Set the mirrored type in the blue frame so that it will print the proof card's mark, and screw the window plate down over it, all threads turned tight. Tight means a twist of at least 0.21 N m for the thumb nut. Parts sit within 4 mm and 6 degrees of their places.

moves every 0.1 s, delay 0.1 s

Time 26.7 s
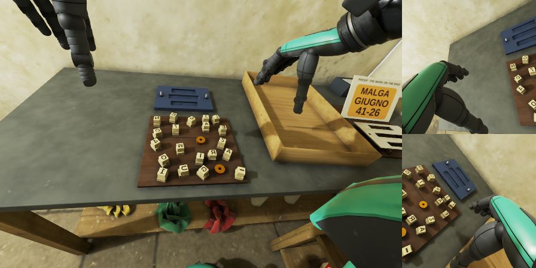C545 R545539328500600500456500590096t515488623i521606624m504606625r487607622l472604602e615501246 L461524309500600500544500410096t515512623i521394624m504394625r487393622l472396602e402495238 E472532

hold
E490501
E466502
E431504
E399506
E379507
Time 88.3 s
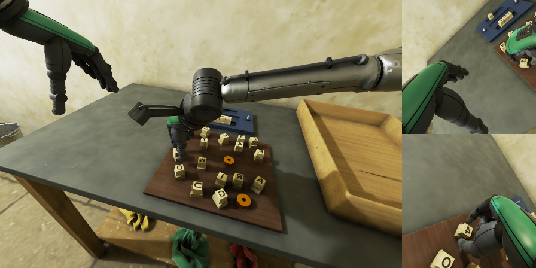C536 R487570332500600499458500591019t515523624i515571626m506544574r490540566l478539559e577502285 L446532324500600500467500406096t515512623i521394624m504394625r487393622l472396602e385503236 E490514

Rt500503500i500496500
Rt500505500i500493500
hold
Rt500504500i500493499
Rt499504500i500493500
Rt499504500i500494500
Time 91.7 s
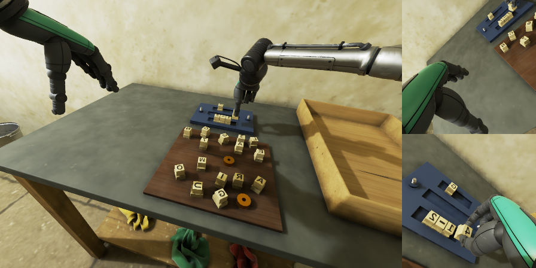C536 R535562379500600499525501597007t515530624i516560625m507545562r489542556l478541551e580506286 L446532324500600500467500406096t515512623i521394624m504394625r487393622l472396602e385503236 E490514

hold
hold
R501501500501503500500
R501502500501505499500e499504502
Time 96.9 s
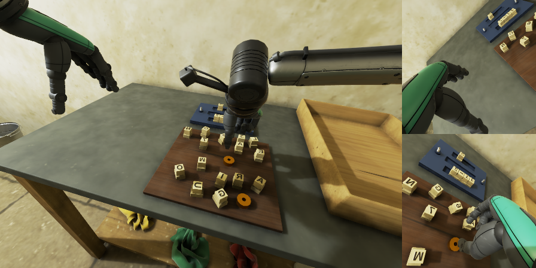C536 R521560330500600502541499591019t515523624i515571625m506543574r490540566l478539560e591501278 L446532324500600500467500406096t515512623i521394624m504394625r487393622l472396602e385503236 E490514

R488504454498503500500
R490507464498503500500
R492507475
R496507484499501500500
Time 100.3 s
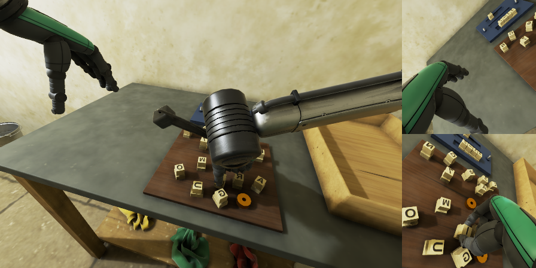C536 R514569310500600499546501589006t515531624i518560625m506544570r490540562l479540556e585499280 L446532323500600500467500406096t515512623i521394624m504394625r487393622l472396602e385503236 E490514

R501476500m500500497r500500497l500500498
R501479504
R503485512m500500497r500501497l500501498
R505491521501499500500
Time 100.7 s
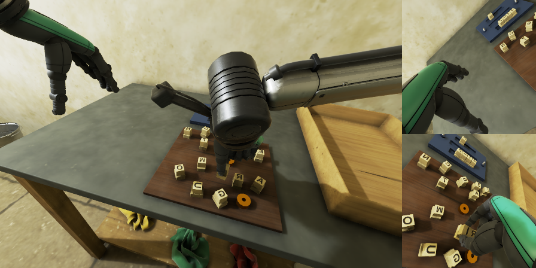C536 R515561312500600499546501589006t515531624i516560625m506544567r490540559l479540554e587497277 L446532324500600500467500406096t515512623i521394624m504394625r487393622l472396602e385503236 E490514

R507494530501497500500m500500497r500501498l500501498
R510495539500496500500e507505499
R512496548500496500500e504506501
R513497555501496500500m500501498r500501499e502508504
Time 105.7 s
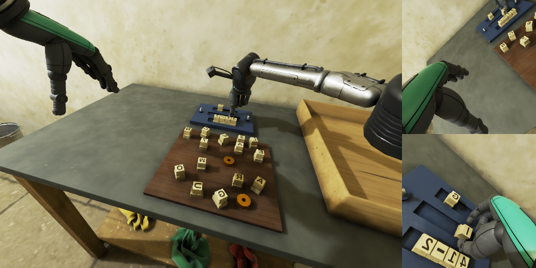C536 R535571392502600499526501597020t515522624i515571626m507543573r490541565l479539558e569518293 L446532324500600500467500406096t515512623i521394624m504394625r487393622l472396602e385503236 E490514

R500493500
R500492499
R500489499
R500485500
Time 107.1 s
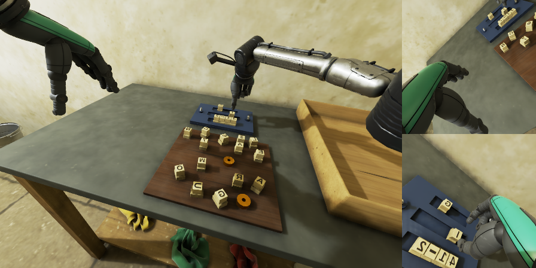C536 R535561392502600499526501597020t515522624i515571626m507543574r490541566l478539560e568515293 L446532324500600500467500406096t515512623i521394624m504394625r487393622l472396602e385503236 E490514

Li495500500m501556465r502563471l505552499
Lm502544453r502555450l507563472
Li498500500m502519463r502529451l505543453
Lr501506471l502516460
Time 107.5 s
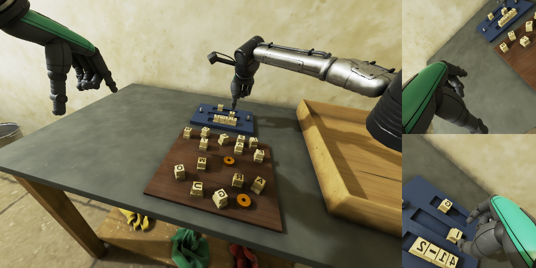C536 R535561392502600499526501597020t515522624i515571626m507543574r490541566l478539560e568515293 L446532324500600500467500406073t515512623i516395624m505451593r489454596l476446602e385503236 E490514

Ll500500483
Lm500500498r501499497l501500497
R500496499 L505500498500503500500t500495501i500505501r500499498l501499497
R500490500 L513500495500508500500t500489501i500511501
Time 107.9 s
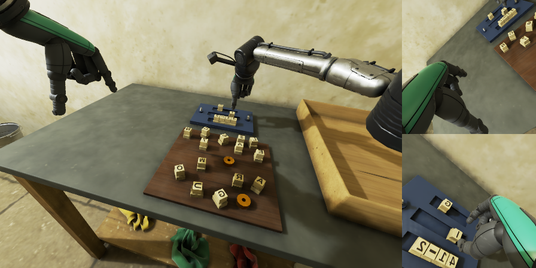C536 R535561392502600499526501597020t515522624i515571626m507543574r490541566l478539560e568515293 L446532324500600500467500406071t515512623i516395624m506456575r490460567l478462563e385503236 E490514

R500485500 L523499492500515500500t500488501i500512501
R500484500 L531499489500522500500t500487500i500513500l500500499
R500488499 L540499486500528500500t500488500i500513500
R500494499 L548500483500533500500t500487500i500513500
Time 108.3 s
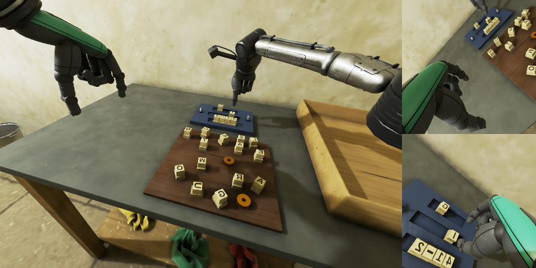C536 R535557392502600499526501597020t515522624i515571626m507543574r490541566l478539560e567514293 L454532321500600500450500413052t515499624i516408625m506456574r490459566l479461560e386504239 E490514

L553499481500536499500t500486500i500513500e515502523
Re498497500 L555500481500537499500t500488500i500512500e520500526
L553501482500536499500t500490500i500510500e523501528
R500498500 L548504483500533499500t500492500i500504500
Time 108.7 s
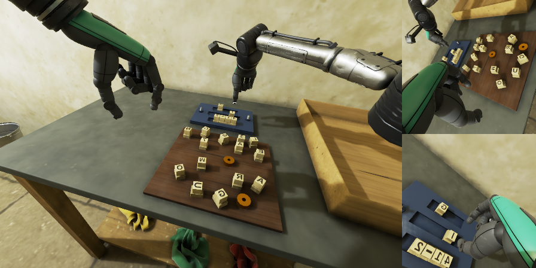C536 R535555392502600499526501597020t515522624i515571626m507543574r490541566l478539560e567512292 L475532313500600500415500447028t515484624i516424625m506456574r490459566l479461560e392504248 E490514

L542512485500528499500t500498500i499503500
L537522487500525500500t500498500
L531533489500522500500t500497499i500505499l500500499
L525542491500518500500t501486497i502515497m500500498r500500498l500500498e512518517
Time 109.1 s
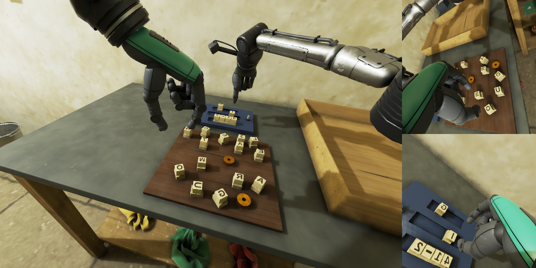C536 R535555392502600499526501597020t515522624i515571626m507543574r490541566l478539560e567512292 L492536307500600500401500486019t515478624i515429625m506456574r490459566l479461560e402507259 E490514

L518545493500512499500t500498500i500502500m500500501r500501500l501500500e508518513
L512543495500507500500t501490498i501509498m500500498r500500499l501500499e504517509
L506537497500504500500t499507502i498492502m500500501r500500502l500500501e501516506
L502528499i499494501r500500501e500510503
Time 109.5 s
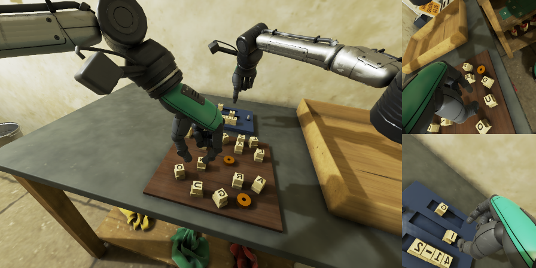C536 R535555392502600499526501597020t515522624i515571626m507543574r490541566l478539560e567512292 L500553304500600500400500505009t516471623i516437624m506456574r490460565l479461559e405514264 E490514

L501518499l500500501
L500508499t500503500
hold
hold
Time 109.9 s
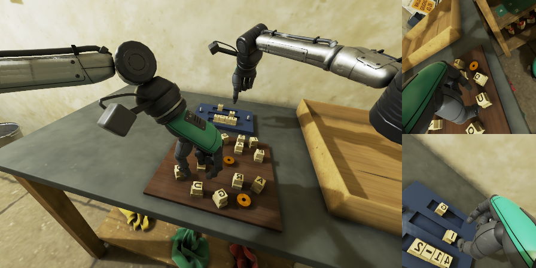C536 R535555392502600499526501597020t515522624i515571626m507543574r490541566l478539560e567512292 L501562304500600500400500507017t515476625i515431625m506456574r490460566l478461560e405518265 E490514

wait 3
L499501498500501500500
L499502496499502500500
L499503496
L500503498
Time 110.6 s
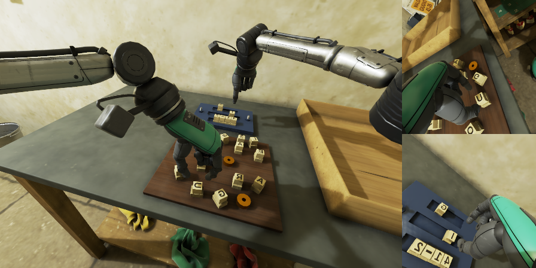C536 R535555392502600499526501597020t515522624i515571626m507543574r490541566l478539560e567512292 L501562303500600500400500508017t515476624i515431625m506456574r490460566l479461560e405518265 E490514

L500507499
L500512499
L500515499
L500514500
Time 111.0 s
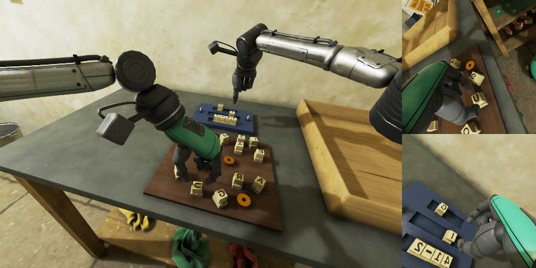C536 R535555392502600499526501597020t515522624i515571626m507543574r490541566l478539560e567512292 L501565302500600499400500508017t515476624i515431625m506456574r490460566l479461560e404520265 E490514

L500511500
L500507500
hold
L500501500
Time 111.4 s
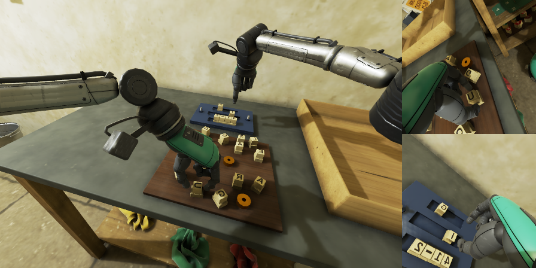C536 R535555392502600499526501597020t515522624i515571626m507543574r490541566l478539560e567512292 L501570302500600499400500508017t515476624i515431625m506456574r490460566l479461560e404522266 E490514

hold
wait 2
Lt500495500i500505500
hold
Lt500495500
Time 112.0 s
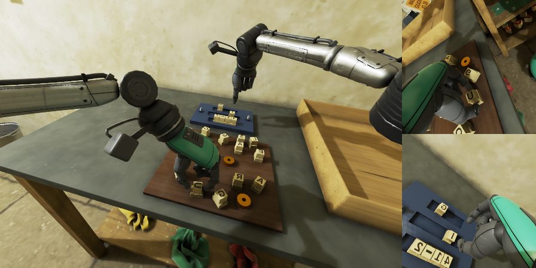C536 R535555392502600499526501597020t515522624i515571626m507543574r490541566l478539560e567512292 L501570303500600499400500508014t515474624i515433625m506456574r490460566l479461560e404522266 E490514

Lt500496500i500505500
Lt500496500i500505500
Li500505500
Lt500497499i500504499
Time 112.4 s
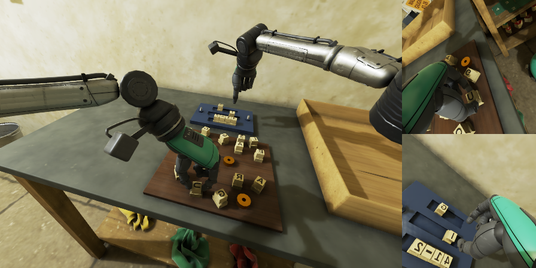C536 R535555392502600499526501597020t515522624i515571626m507543574r490541566l478539560e567512292 L501570303500600499400500508008t515470625i515438626m506456574r490460566l479461560e404522266 E490514

Lt501490497i502511496m500500498r500500498l500500498
Lt502482494i503517493m500500497r500500497l501500497
Lt502480493i503518493
R500495500 L500495499t502480493i503518493m500500497r500500497l501499497
R500487500 L500486499m500500497r500500497e500491498
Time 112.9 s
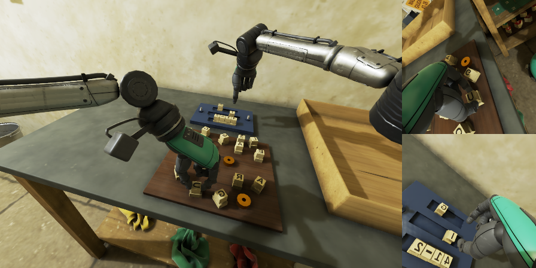C536 R535555392502600499526501597020t515522624i515571626m507543574r490541566l478539560e567512292 L501570303500600499400500508006t515469624i516440625m506456572r490460563l479461557e404522266 E490514

R500477500 L500477500m500500497l500500498
R500470499 L500470500m500500497r500500497l500500498
R500470499 L500470499
R500474500 L500473499m500500497r500499497l500499498
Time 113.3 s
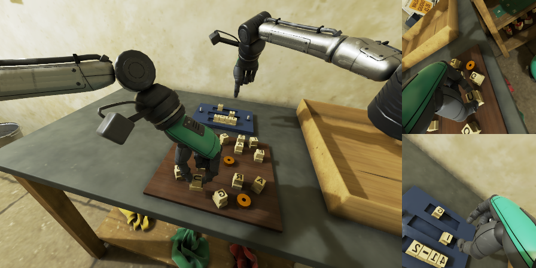C536 R535547392502600499526501597020t515522624i515571626m507543574r490541566l478539560e565510292 L501563303500600499400500508006t515469624i516440625m506456568r490460560l479460555e405518265 E490514

R500483500 L500483500
R500492500 L500492500m500500497r500499498l500499498
L500498500
hold
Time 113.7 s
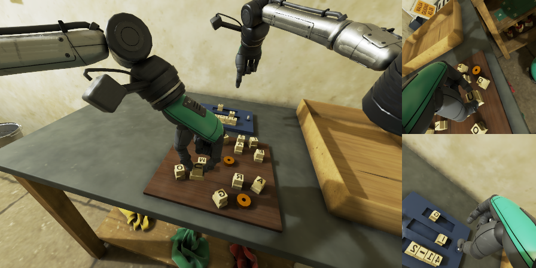C536 R535540392502600499526501597020t515522624i515571626m507543574r490541566l478539560e561508292 L501555303500600499400500508006t515469624i516439625m506456565r490459558l478459553e405516265 E490514

Lm500499498r500499499l500499499
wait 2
Lr499498499 B500501498
B501505491
B501511481
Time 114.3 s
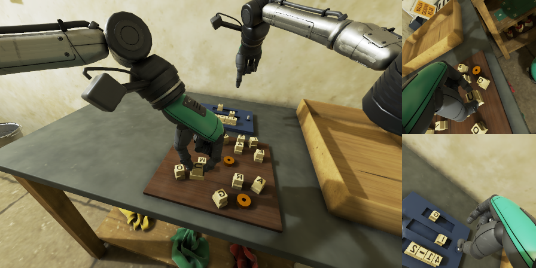C536 R535540392502600499526501597020t515522624i515571626m507543574r490541566l478539560e561508292 L501555302500600499400500508006t515469624i516439625m506455563r490458556l478458551e405516265 E490514

B502517471
B503522461
B505527452
B506532443
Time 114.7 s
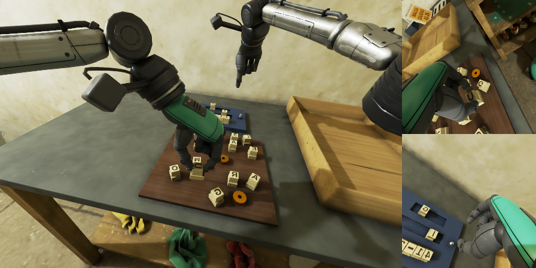C536 R535540392502600499526501597020t516522624i515571626m507543574r490541566l478539560e561508292 L501555302500600499400500508006t515469624i516439625m506455563r490457556l478458551e405516265 E490514

B506537435
B507541428
B508544423
B509546419
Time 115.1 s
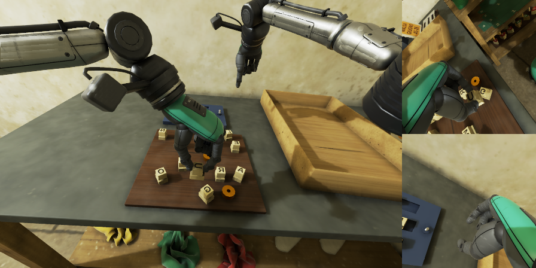C536 R535540392502600499526501597020t516522624i515571626m507543574r490541566l478539560e561508292 L501555302500600499400500508006t515469624i516439625m506455563r490457556l478458551e405516265 E490514

B509547415
B509548413
B510548413
B510548414
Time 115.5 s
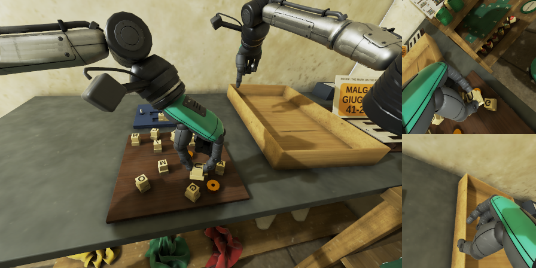C536 R535540392502600499526501597020t516522624i515571626m507543574r490541566l478539560e562508292 L501555302500600499400500508006t515469624i516439625m506455563r490457556l478458551e405516265 E490514

B509547416
B508546419
B508543423
B507540429
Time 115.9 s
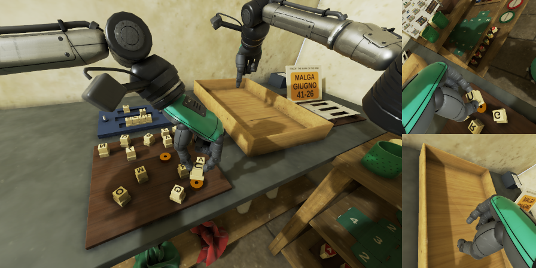C536 R535540392502600499526501597020t516522624i515571626m507543574r490541566l478539560e562508292 L501555302500600499400500508006t515469624i516439625m506455563r490457556l478458551e405516265 E490514

B506536436
B505532444
B505527452
B503521462
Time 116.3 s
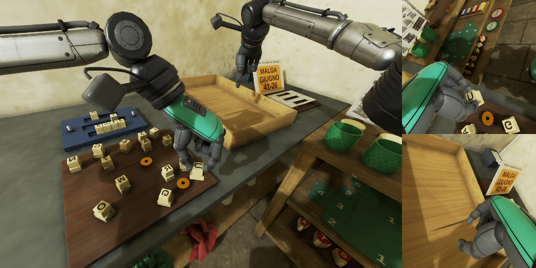C536 R535540392502600499526501597020t516522624i515571626m507543574r490541566l478539560e562508292 L501555302500600499400500508006t515469624i516439625m506455563r490457556l478458551e406516265 E490514

B502516472
B501510482
hold
hold
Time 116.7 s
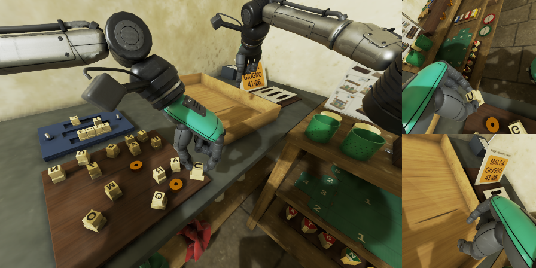C536 R535540392502600499526501597020t516522624i515571626m507543574r490541566l478539560e562508292 L501555302500600499400500508006t515469624i516439625m506455563r490457556l478458551e405516265 E490514

hold
L493499504500495500500 B500500499
L484499509500488500500
L475499515500482500500
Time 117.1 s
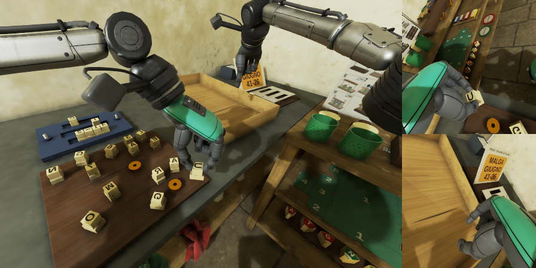C536 R535540392502600499526501597020t516522624i515571626m507543574r490541566l478539560e561508292 L500555303500600499400500506006t515469624i516439625m506455563r490457556l478458551e405516265 E490514

L470500518500477500500
L463500523500471500500e478491478
L457499527501467500500
L451499530501463501500
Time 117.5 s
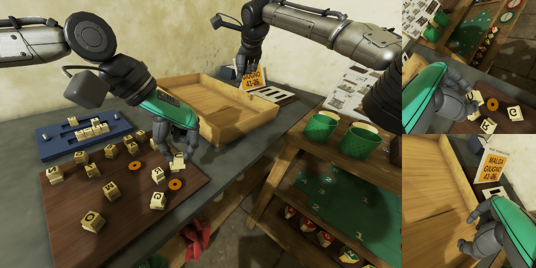C536 R535540392502600499526501597020t516522624i515571626m507543574r490541566l478539560e561508292 L488555310500600499403500475006t515469624i516439625m506455563r490457556l478458551e397514258 E490514

L449500532500461501500
L448500533500460501500e488489480
L448499533501460500500
L447498532501460501500
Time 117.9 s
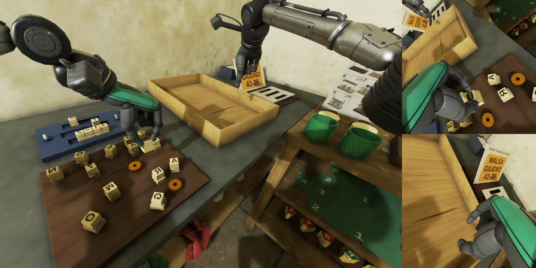C536 R535540392502600499526501597020t516522624i515571626m507543574r490541566l478539560e562508292 L468556324500600499429500429006t515469624i516439625m506455563r490457556l478458551e390511249 E490514

L447499532500460501500
L447499533500459501500e504490499
L448500533501459501500e508489504
L448500533501459502500e512491510
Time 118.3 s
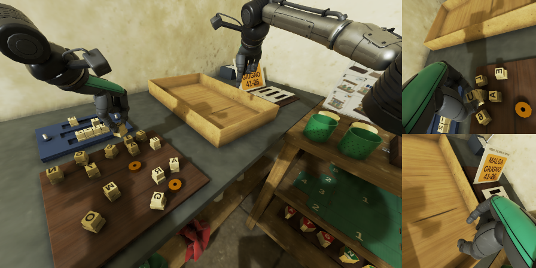C536 R535540392502600499526501597020t516522624i515571626m507543574r490541566l478539560e562508292 L447555337501600499478500403006t515469624i516439625m506455563r490457556l478458551e389508246 E490514

L449501533500460502500e516493515
L452503531500462501500e519496520
L456503528500466501500e519498520
L462504523500470501500e519501520
